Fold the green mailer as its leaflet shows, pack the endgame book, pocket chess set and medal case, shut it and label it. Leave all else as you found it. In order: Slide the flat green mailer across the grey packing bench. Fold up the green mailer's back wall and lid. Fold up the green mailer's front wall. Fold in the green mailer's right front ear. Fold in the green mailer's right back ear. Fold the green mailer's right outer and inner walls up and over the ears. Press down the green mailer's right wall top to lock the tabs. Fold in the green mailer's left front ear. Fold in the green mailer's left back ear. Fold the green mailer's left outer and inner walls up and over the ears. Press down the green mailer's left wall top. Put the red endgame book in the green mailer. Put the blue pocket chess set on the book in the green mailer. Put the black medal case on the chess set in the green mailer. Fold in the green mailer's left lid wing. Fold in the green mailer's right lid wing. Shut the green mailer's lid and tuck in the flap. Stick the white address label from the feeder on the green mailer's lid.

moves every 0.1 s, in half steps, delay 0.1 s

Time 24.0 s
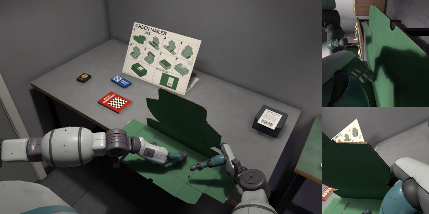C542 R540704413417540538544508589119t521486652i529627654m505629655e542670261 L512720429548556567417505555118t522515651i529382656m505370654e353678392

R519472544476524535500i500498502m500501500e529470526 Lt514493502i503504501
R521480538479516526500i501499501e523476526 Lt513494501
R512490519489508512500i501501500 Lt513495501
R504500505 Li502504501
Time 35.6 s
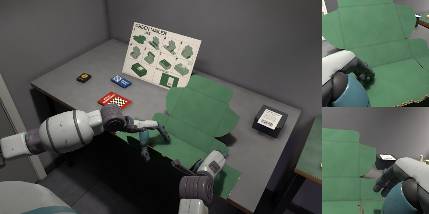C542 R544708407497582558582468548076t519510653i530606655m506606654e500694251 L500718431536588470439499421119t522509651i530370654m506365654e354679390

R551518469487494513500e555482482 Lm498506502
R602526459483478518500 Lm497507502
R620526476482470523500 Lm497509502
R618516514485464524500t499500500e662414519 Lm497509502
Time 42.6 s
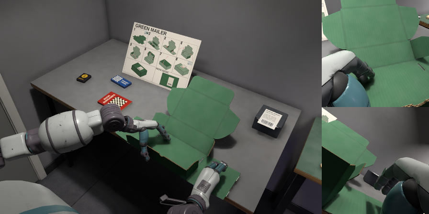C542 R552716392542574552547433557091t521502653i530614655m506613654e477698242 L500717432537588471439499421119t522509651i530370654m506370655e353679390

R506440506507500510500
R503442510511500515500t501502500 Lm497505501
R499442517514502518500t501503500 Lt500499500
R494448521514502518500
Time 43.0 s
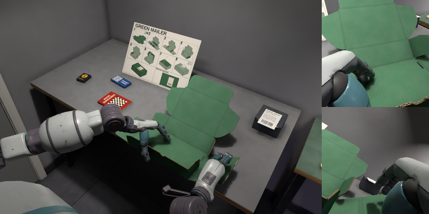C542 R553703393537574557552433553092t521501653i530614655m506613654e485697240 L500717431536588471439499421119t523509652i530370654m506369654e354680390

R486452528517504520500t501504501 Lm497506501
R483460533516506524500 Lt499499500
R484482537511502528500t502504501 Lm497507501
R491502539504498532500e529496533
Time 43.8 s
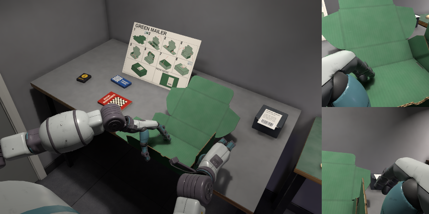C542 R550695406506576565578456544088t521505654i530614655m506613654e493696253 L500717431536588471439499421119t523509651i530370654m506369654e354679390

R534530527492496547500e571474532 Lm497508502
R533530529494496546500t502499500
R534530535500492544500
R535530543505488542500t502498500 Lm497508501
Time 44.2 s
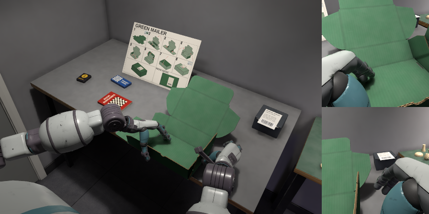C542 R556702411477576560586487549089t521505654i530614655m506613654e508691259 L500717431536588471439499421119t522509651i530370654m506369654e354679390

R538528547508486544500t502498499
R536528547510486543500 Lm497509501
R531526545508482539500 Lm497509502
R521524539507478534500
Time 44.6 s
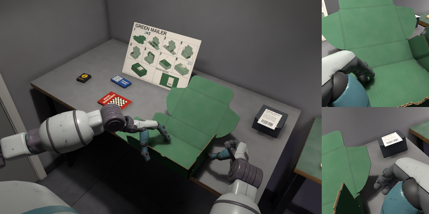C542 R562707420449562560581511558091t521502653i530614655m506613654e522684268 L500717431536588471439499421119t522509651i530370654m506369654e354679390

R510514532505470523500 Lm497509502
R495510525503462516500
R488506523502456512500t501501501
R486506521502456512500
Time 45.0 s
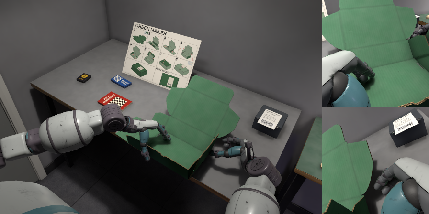C542 R563710427426548547562523575091t522502653i530614655m506613654e530677282 L500717431536588471439499421119t522509651i530370654m506369654e354679390

R484504516503464510500
R480502504502472506500 Lm497510502
R476498485502484499500 Lm497509502
R472492471504496494500
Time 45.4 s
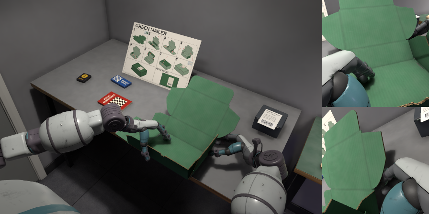C542 R559711428412541525537524590090t522503653i530614655m506613654e534669298 L500717432536588471439499421118t522509651i530370654m506370654e354679390

R467494464506500494500i500499500
R470492466507500496500
R469492468505502496500t500499500 Lt501500500
R469494470505500496500i500498500
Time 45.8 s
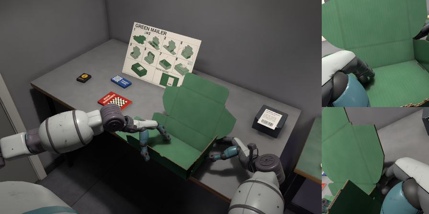C542 R553709421414543525536519591091t522503653i530615655m506613654e532675287 L500717431537588471438499421118t521509651i530370654m506370655e353679390

R481498479504500499500i500497500
Lm497507501
Ri500497500
Rt501500500 Lm497506501
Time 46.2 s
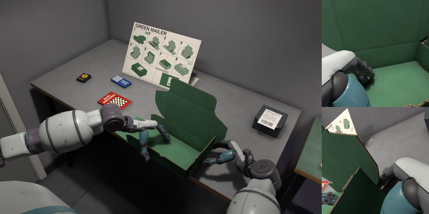C542 R549708417415545527537516591091t521502653i530614654m506613654e529678280 L500717432537588471438499421118t522509651i530370654m506371655e353679390

R499500503
hold
Rt501501500i500498500 Lm497505501
Lm497505501
Lm497504501
R501498502497502503500
R502490506485508511500
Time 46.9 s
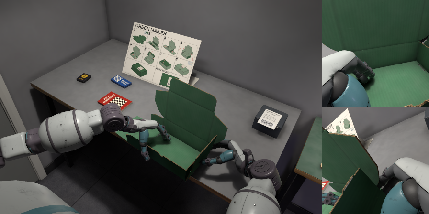C542 R549708417414544527537516591091t521502653i529613654m506613654e529678280 L500717432537588471438499421118t522509651i530370654m506371655e353679390

R501480508475516519500t502501500i501498501 Lt501500501m497503501
R501476510473520521500i501498501
R496482508475524514500t502501500
R492490507480530502500t502501500i500499500 Lm497503501
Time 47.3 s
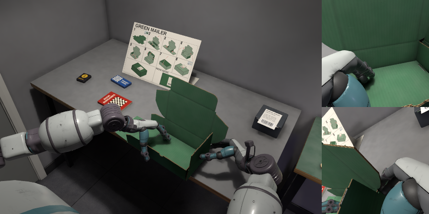C542 R549704419412538529543534584090t521502653i530612655m506614654e531677279 L500717432536588470438499421119t522510651i530370654m506371655e353679390

R485494505482534491500i500501499
R479496507485536486500 Lm497502501
R479498507488536481500i500502500
R475506506494534475500t502502501
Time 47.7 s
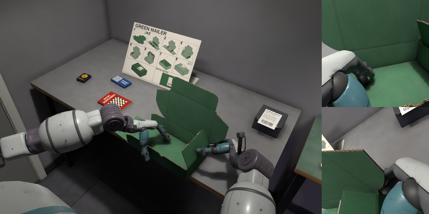C542 R547702420422546543562542566090t521502653i530612654m506613654e531678272 L500717431536588470438499421119t522510652i530370654m506370654e353679390

R474514504500528468500
R476524504501522464500
R484526503499516465500
R490518503499508477500t499502500i499499500 Lm497502501
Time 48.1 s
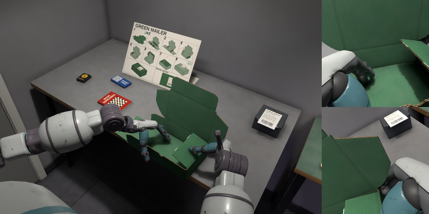C542 R544704421444561556581529551091t524503654i530614655m506613654e524683266 L500717431537588471438499421119t523510652i530370654m506370654e353679390

Rt498502500
Rt497501500
R497508505499500498500t496502500
Rt496502500
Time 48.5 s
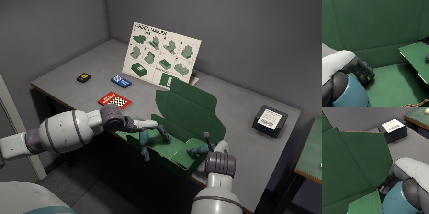C542 R543706421452565558586521547091t524503654i529614655m506613654e521685265 L500717431537588471439499421119t523510652i530370654m506370654e353679390

Rt496502500i501499500
Rt496502500
Ri501499500
Rt496502499
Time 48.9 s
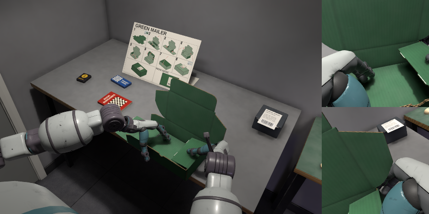C542 R543706421452565559586521547090t522503654i530613655m506613654e520685265 L500717431537588471439499421119t523510652i530370654m506370654e353679390

hold
hold
R497506503t497501500 Lt501499500m498502501
R496506501494504494500t499505500i500499500m500497500
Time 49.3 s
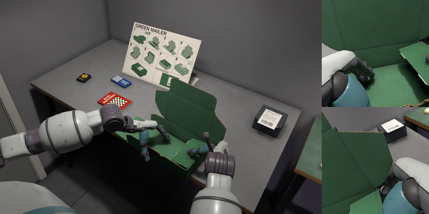C542 R543706421452565559586521547090t521503653i530613654m506613654e520685265 L500717431537588471439499421119t523510652i530370654m506370654e353679390

R494502496478518484500t500507500m500495500
R493498490465530478500m500495500
R492496488458536480500t500507500m500495500 Lm497501501
R491498492455534483500t499506500m500495500
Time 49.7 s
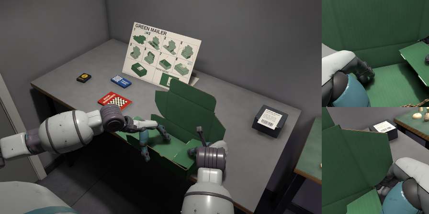C542 R543706419464575555592520533084t522507653i529613654m506609654e516687269 L500717431537588471439499421119t523509652i530370654m506370654e353679390

R487502500456528489500t499506500m500495500
R481508506458522493500t499506500m500495500
R477512507461520496500t499506500m500495500
R479516507463520497500m500495500 Lt500499500
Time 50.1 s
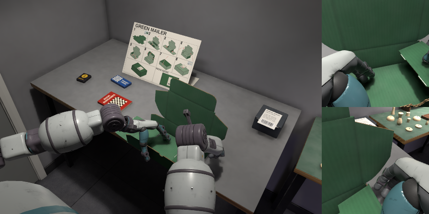C542 R541705417480591537598519506075t522512653i530612654m506603654e512687286 L500717431536588471439499421119t523509652i530370654m506370655e353679390

R486522502466520500500t499504500m500495500
R493522498469520502500t499504500m500495500 Lt499500500
R496524495472522503500m500495500 Lt499500500
R496522495477522501500t499498500m500495500
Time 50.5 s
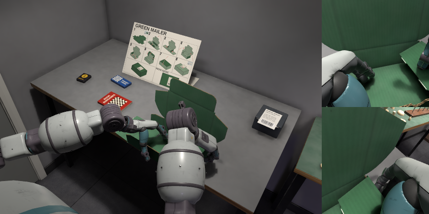C542 R538709417484597518597519487068t522517653i530612654m506597654e509684300 L500717431536588471439499421118t523509652i530370654m506370655e353679390

R498520492485520500500m500495500e491496524
R499518490494520500500m500495500e493500511
R503520489496520499500m500495500
R503518489496518501500m500495500
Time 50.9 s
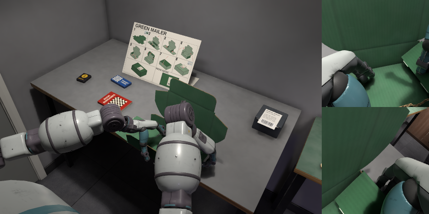C542 R537712414485598511594518470066t522515653i530612654m506591654e507683306 L500717431537588471439499421119t523509651i530370654m506370655e353679390

R499516492496518501500m500495500
R498512494496518501500m500495500e471506514
R499508496497518499500m500495500e440512523
R498510494497516499500m500495500e428514525
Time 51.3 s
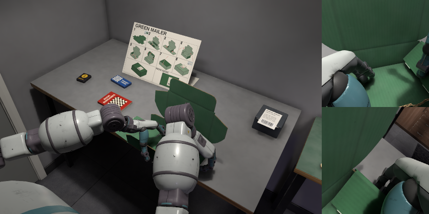C542 R537714412485598511588518456064t522514653i530612654m506585654e502684308 L500717431536588471439499421119t523509651i530370654m506370655e353679390

R499512496497510499500m500495500e454510515
Rm500495500e485504505
R502506499m500495500 Lm496501500
R501502502m500495500
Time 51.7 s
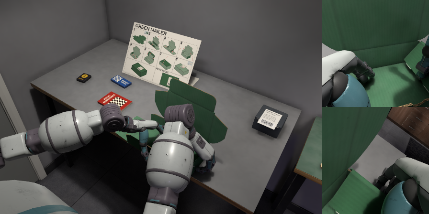C542 R537716411486598511584518449062t521514653i530612654m506579655e493686312 L500717431537588471439499421119t523509651i530370654m506370655e353679390

R499502503m500495500
Rt500511500i500494501m500498499 Lm497500501
R497500503t501523498i500486501m500494497
R499500503498500501500t502534495i500479500m500490495
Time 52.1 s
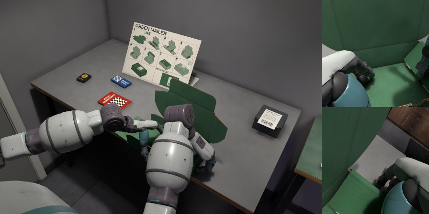C542 R537716411486598511585517449060t521514653i530611655m506576655e493686312 L500717431536588470438499421119t523509651i530370654m505370654e353679390

R503500501496498501500t502528495i500482499m500488494e482500510
R506498498496498501500t501523495i500482497m501478493e473500515
R505498496t501517496i500486497m501476493
R505500496501502504500t501518495i500489497
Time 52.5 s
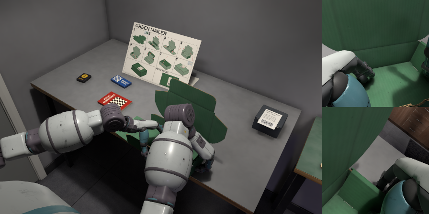C542 R537715411485599509585517450023t523538651i530588654m505574654e490686313 L500717431536588471439499421119t523509651i530370654m506370654e353679390

R508500498506502511500t501522494i500492498m503475490e511500494
R506500498508502518500t502525492i500494498m505475489e510500493
R506500498511502522500t503527492i500495499
R504500499511502520500t503528492
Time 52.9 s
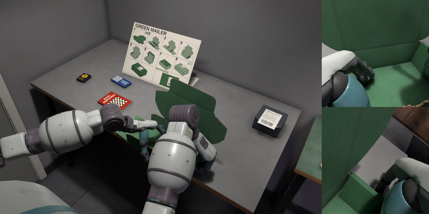C542 R538715410479597513584524451017t521535652i530576651m502569657e491686312 L500717431536588470439499421118t523509651i530370654m506370654e353679390

hold
Rt501523492i500497499 Lm498500501
Ri500497500
hold
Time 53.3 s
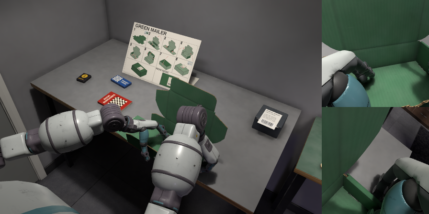C542 R538715410472595517581533452007t522543652i530573650m506567657e490687311 L500717432536588471439499421119t523509651i530370654m505369654e353679390

Rt500522492m502477487 Lm498501501
hold
hold
Lm498502502
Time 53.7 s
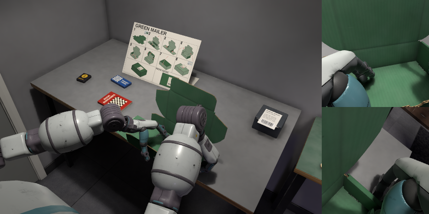C542 R538715410472595517582532452006t521543652i530571651m504567657e490687312 L500717432536588471439499421119t522509651i530370654m505369654e353679390

hold
Ri500499499m504476486
Lm499502501
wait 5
Lm498502500
hold
R501498504
Rt501521493m503475485
Lm498503501
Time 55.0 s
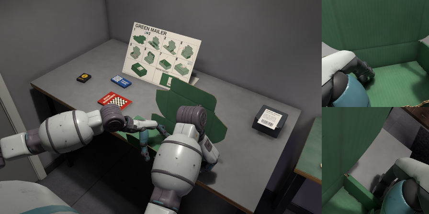C542 R538715410472595517582532452006t521543652i530571650m504567657e490687312 L500717432536588471439499421119t523509651i530370654m506369654e353679390

hold
hold
Lm498504502
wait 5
Rt499520493m502474484
Lm498504502
hold
hold
Lm498504501
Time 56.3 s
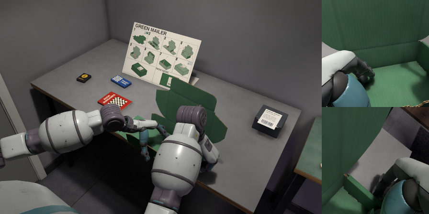C542 R538715410472595516582532452006t521543652i530571650m505567657e490687312 L500717432537589471439499421119t523509651i530370654m506369655e353679390

hold
Rm503473483
hold
Lm498505501
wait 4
Lt499499500
hold
hold
Lm497505502
Rm503472482
L498508494
R499500504500500500500 L498488492
R499500504497500499500 L496462493493502504500t500502501m498506501
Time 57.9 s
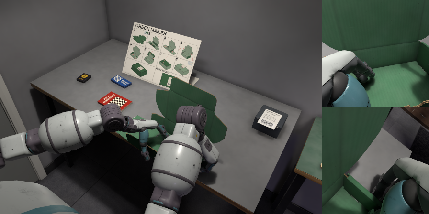C542 R538715410472595516582532452006t521542652i530571650m505567657e490687312 L500717431536588471439499421119t522508651i530370654m505369655e353679390

R499502503495502497500 L497430499495504504500t500505501
R498504501494502496500t498521493i500497500 L499412503496508501500t500505500m502498499
R497506499496502495500 L499404504498510501500m502496499
R497506499497500497500t495522492i500494498m502480486 L497418505498510501500t500501500m502496499
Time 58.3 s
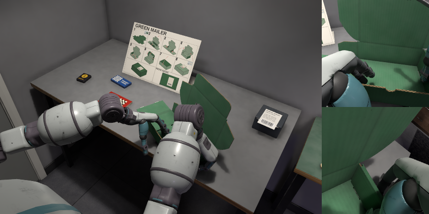C542 R538715411475596513582528451004t525542652i529573651m506559653e491686313 L499704431534588468437496423119t522513652i530370654m503374656e353676395

R497506497497494499500 L499452503
R496506495498490501500
R496506493500490500500t494522492m502481487
R496506493500492500500
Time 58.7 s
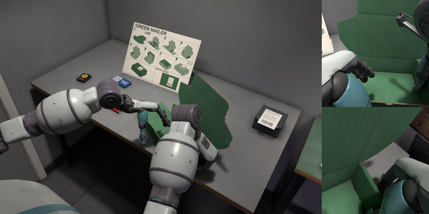C542 R538715410477597511585525453004t525542652i529572651m506559653e491686312 L498693431533588466434496425119t522514652i530370654m505370655e354672400

hold
Rt493522492
hold
R499506498
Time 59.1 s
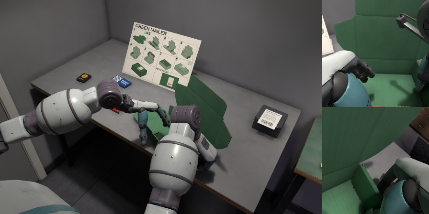C542 R537715410477597510586525456004t525542653i529572651m506559653e492687311 L498693431533588466434495425119t522514652i530370654m505370655e354672400

hold
Rt492522492
L500498500
hold
